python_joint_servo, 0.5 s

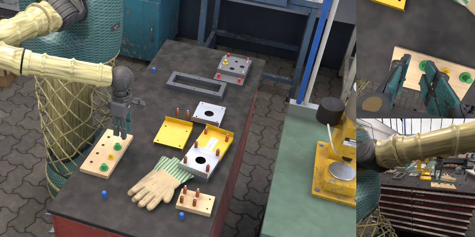R joints 146 76 28 120 -84 -78 24, 574 -471 90, 0 1 -100, 21 -98 -1, 30. Torso joints 713. Base. Camera 1363 -1544 1214, -36 69 -62, 86 50 7
arm.servo_j([2.543, 1.332, 0.481, 2.097, -1.458, -1.358, 0.422])
arm.gripper.move(0.030)
torso.move(0.713)
base.move(0.000, 0.000, 0.000)

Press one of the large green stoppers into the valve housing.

arm.servo_j([2.554, 1.379, 0.447, 2.071, -1.503, -1.369, 0.376])
